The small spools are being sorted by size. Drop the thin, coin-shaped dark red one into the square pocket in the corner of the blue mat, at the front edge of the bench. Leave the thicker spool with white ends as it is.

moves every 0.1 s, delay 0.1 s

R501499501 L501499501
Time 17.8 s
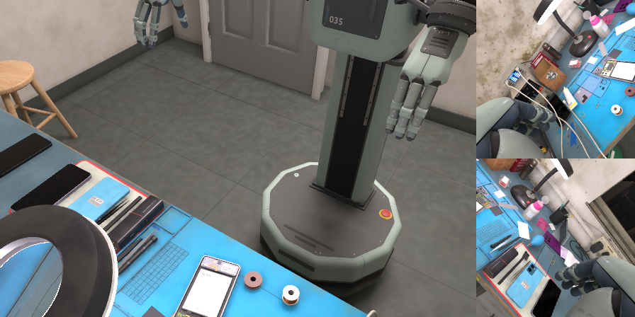C542 R464584434500600499443500418081t513490603i518589604m503590605r489590602e473533521 L559585368501600500556500583080t513510603i518411604m503411605r489410602e635534411

hold
Li501500500r500509501
Lm501500500r500536496
Li502500500m502500500r502554473
Lr502545457
Lr502522461
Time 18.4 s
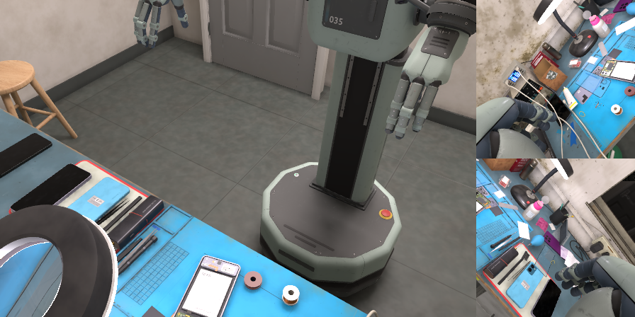C542 R464584434500600499443500418081t513490603i518589604m503590605r489590602e473533521 L559585368501600500556500583080t513510603i519411604m504411605r489445598e635534411

hold
Lr500501493
Lr500500496
R500502501 L500502501r500499497
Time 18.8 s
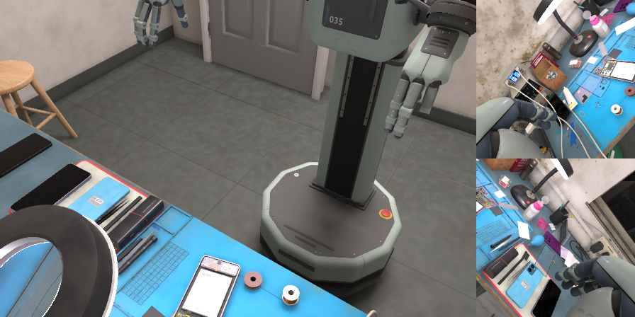C542 R464584434500600499443500418081t513490603i518589604m503590605r489590602e473533521 L559585368501600500556500583080t513511603i520411604m505411605r491467559e635534411

R500507501e500508499 L500507501e498508499
R500515501e500516499 L501514501e499516500
R501521501e500521499 L501521501e499521500
R501525501e498523498 L501525501e499523498
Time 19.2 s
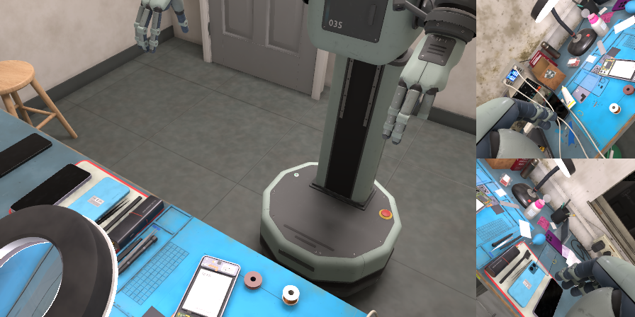C542 R464588434500600499443500418081t513490603i518589604m503590605r489590602e473536521 L559589368501600500556500583080t513511603i520411604m505411605r491466556e635537411

R501524501e498523498 L501525501e499523498
R500521501e500521499 L500521501e499521499
R501520501e500521499 L500520501e499521499
R501519501e500521499 L500519501e499521499
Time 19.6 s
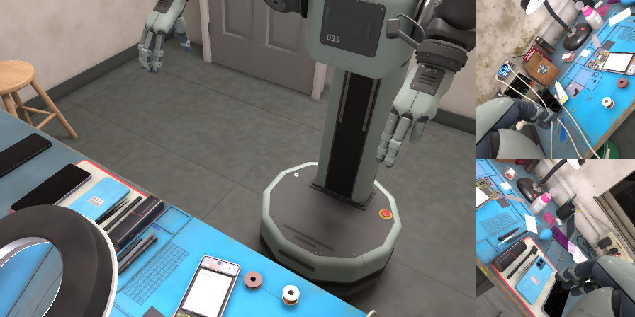C542 R464598434500600499443500418081t513490603i518589604m503590605r489590602e472546521 L559600368501600500556500583080t513511603i520411604m505411605r491466556e635547410

R501520501e500521499 L501520501e499521500
R500520501e500521499 L501519501e499520500
R500519501e500520499 L501519501e499520500
R500518501e500520499 L500519501e499520500
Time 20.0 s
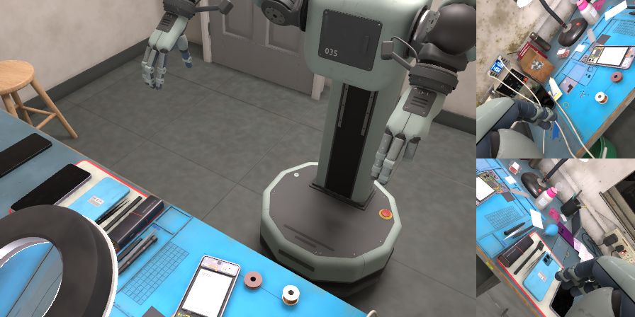C542 R464607434500600499443500418081t513490603i518589604m503590605r489590602e472555521 L559609368501600500556500583080t513511603i520411604m505411605r491466556e635556411

R501515501e501519499 L500516501e498519500
R501509501e502514499 L501509501e498514501
L501502501
hold
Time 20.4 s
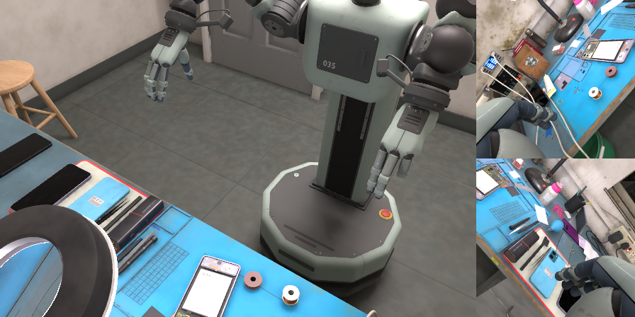C542 R464614434500600499443500418081t513490603i518589604m503590605r489590602e473563521 L559615368501600500556500583080t513511603i520411604m505411605r491466556e635564411

hold
hold
hold
L494502498t500497501i500506501m500503500
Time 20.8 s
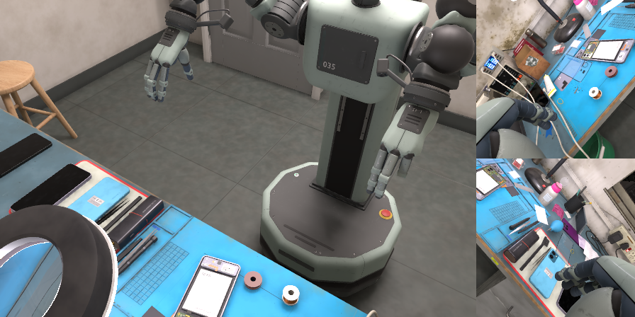C542 R464614434500600499443500418081t513490603i518589604m503590605r489590602e473563521 L559615368501600500556500583080t513511603i520411604m505411605r491466556e635564411

L486504495500499500500t500494501i500509501m500507500
L474509491t500491501i500511501m500510500
L464514488500499500500t500489501i500511500m500511500
L458519485500498500500t500489500i500511500m500511500
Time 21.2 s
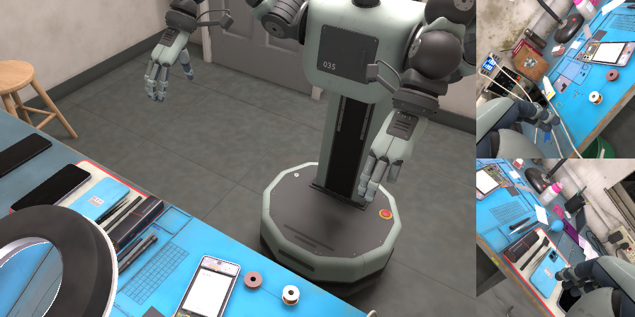C542 R464614434500600499443500418081t513490603i518589604m503590605r489590602e473563521 L553617366501600500555500583074t513505604i520420605m505417605r491466556e628563410

L456522484t500489500i500504500m500511500
L455525484500499501500t500495500i500504500m500505500
L456526485500498501500t500496500i500503500m500505500
L457528485499498501500t500497500i500502500m500502500
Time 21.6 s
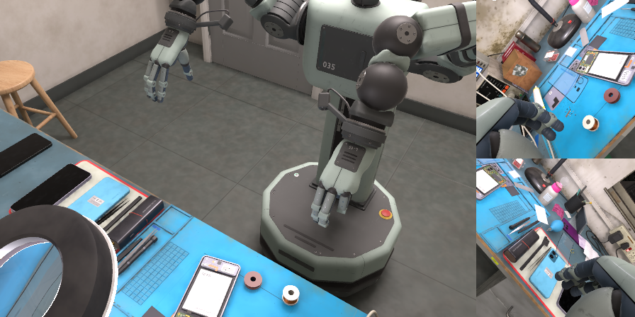C542 R464614434500600499443500418081t513490603i518589604m503590605r489590602e473563521 L534627358501600501553499585051t513493605i520429606m505429605r491466556e608566406

L459529485499498501500t501482498i500508499m500509498r500500498
L462531486t500499500i500501500m500501500r501500500
L466530488500499501500t500502500
L473527490500498501500r500500501
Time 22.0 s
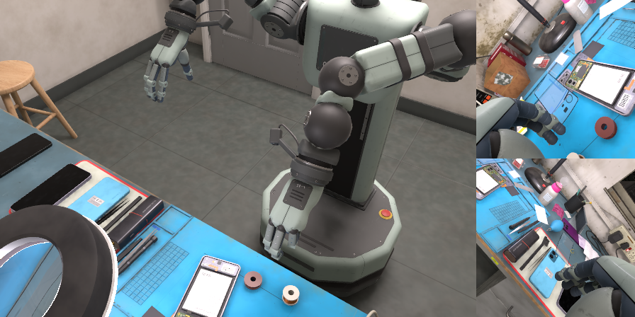C542 R464614434500600499443500418081t513490603i518589604m503590605r489590602e473563521 L515640351501600500551499586035t513483604i520435605m505435604r491466555e587577405

L480523493t500502500i500499500m500499500
L489517496t500501500i500499500m500499500
L495510498499499500500
L499504499
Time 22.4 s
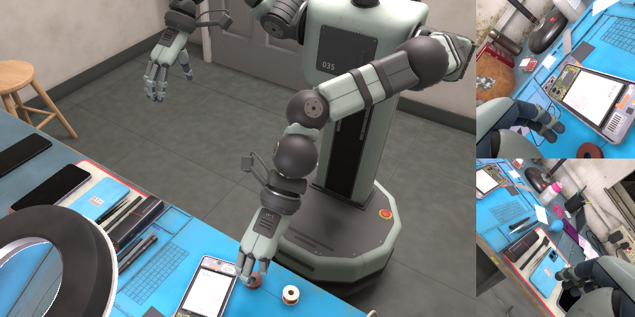C542 R463614434500600499443500418081t513490603i518589604m503590605r489590602e473563521 L506650348500600500550500587045t513489605i520432605m505432605r492466556e575587407

hold
hold
hold
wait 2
L503499501
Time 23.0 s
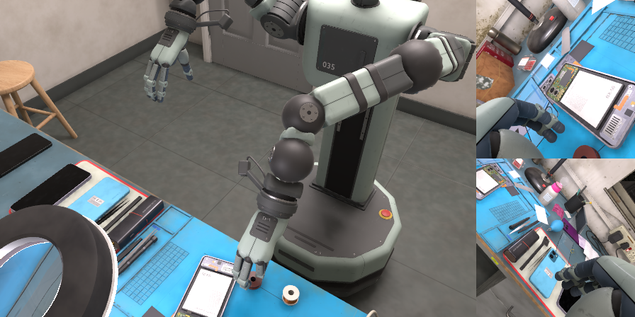C542 R464614435500600499443500418081t513490603i518589604m503590605r489590602e473563521 L505651347500600500549500587045t513490605i520432605m505431605r492466556e574588407

hold
hold
hold
L502502500
L502506499
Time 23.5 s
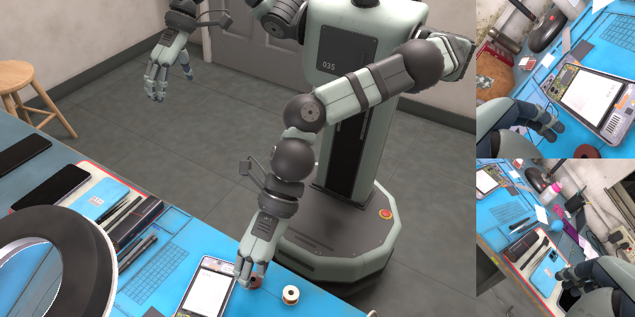C542 R464614434500600499443500418081t513490603i518589604m503590605r489590602e473563521 L505651347500600500549500587045t513490605i520432605m505431605r492466556e574588407

L503511499
L502514499500500501500
L502513500
L502511501t500498500i500502500m500502500
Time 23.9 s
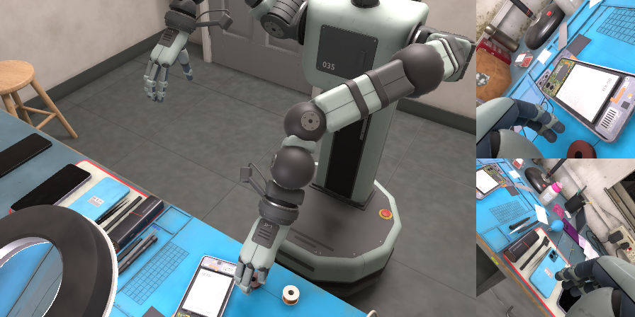C542 R464614434500600499443500418081t513490603i518589604m503590605r489590602e473563521 L506656347500600500549500587045t513490605i520432605m505431605r492466556e574590406

L501507501t500495500i500505500m500505500
L501504500
Lt500496500i500502500m500502500r500500499
Lt499500500i500501500m500501500r500501500
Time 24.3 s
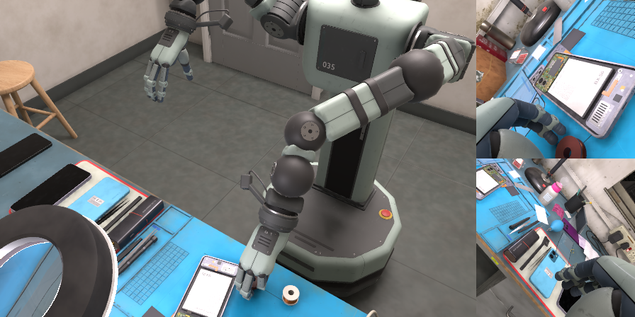C542 R464614434500600499443500418081t513490603i518589604m503590605r489590602e473563521 L506659347500600500549500587038t513486605i520435606m505435605r492466556e575592405

Lt500498500i500502500m500501500
Lt500494499i500504499m500504499r500500499
Lt500497500i500503500m500503500r500499500
Lt500495500i500505500m500505500
Lt500496500
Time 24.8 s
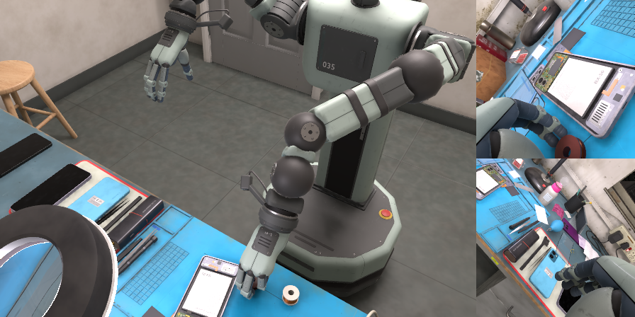C542 R464614434500600499443500418081t513490603i518589604m503590605r489590602e473563521 L506659347500600500549500587030t513482604i520439605m505439605r492466555e575592405

Li500502500m500504500
Lt500499500m500501500
Lt500494498i500504499m500502499r500500499
Lt501488497i499507498m500504498r500500497
Lt501485496i499508498m500506498
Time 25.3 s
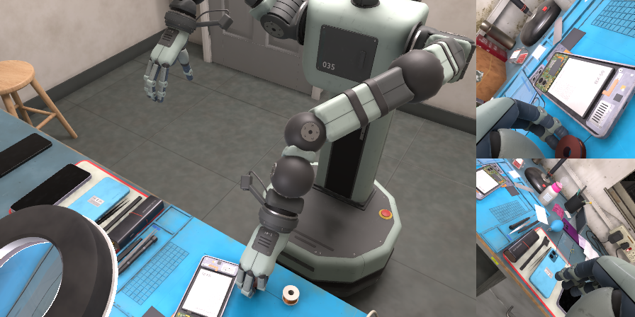C542 R464614434500600499443500418081t513490603i518589604m503590605r489590602e473563521 L506659347500600500549500587027t513481605i520440605m505441605r492466555e575592405

hold
L501496501r500500498
L501492501r500500498
L501488502r500500498
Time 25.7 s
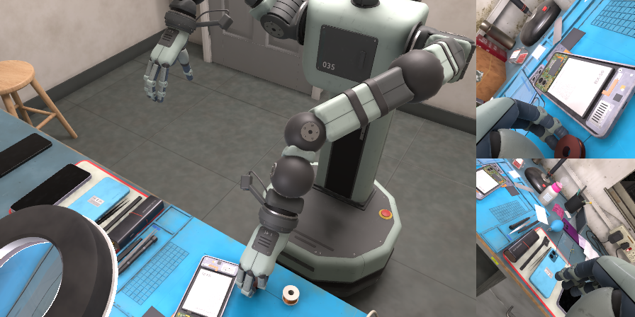C542 R464614434500600499443500418081t513490603i518589604m503590605r489590602e473563521 L506659347500600500549500587025t512479604i520441605m505442605r492466552e574592405

L500485502
L499486503r500500498
L498489504
L499493503
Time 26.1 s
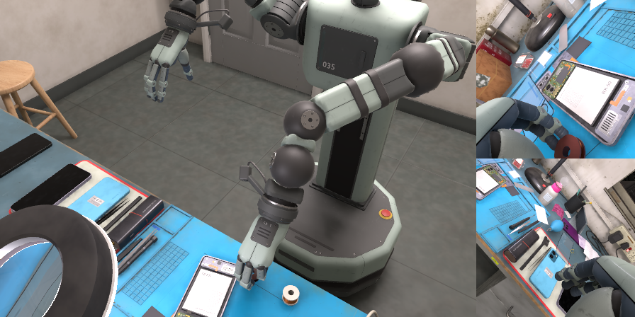C542 R464614435500600499443500418081t513490603i518589604m503590605r489590602e473563521 L505654347500600500549500587025t512479604i520441605m505442605r492466550e574589406

Lt502487497r500499498
hold
hold
L497498505500503500500
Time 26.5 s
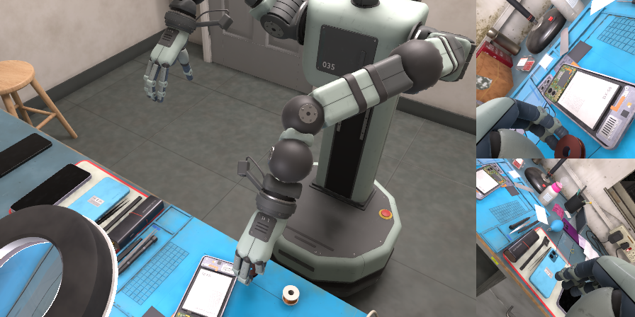C542 R464614434500600499443500418081t513490603i518589604m503590605r489590602e473563521 L505652348500600500549500587025t513480604i520441605m505442605r492465548e574588407

L491497510499507501500
L482496518498510502500e497503501
L475496524498512503500
L468497530498514503500
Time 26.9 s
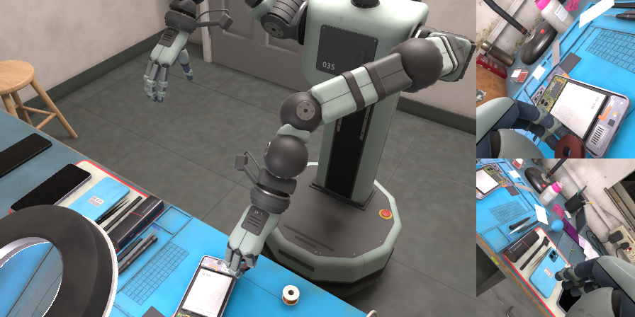C542 R464614434500600499443500418081t513490603i518589604m503590605r489590602e473563521 L500651352498600498556502582025t513480604i520441605m505442605r492465548e574588407

L464496534498516503500
L463497535497517503500
L463499534497516503500
L466500532498515503500
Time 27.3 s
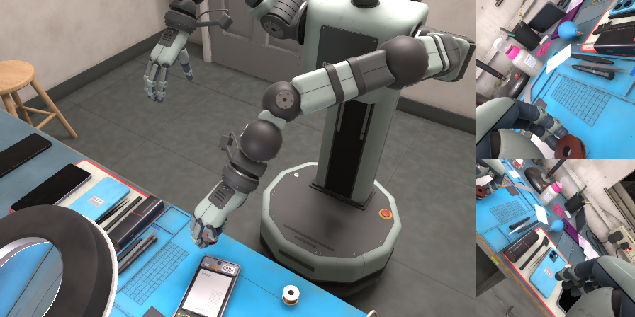C542 R463614435500600499443500418081t513490603i518589604m503590605r489590602e473563521 L484650365494600496574507567025t513480604i520441605m505442605r492465548e568589411

L469502529498515503500
L474505524498513503500
L479508520498510502500
L487511513499507502500
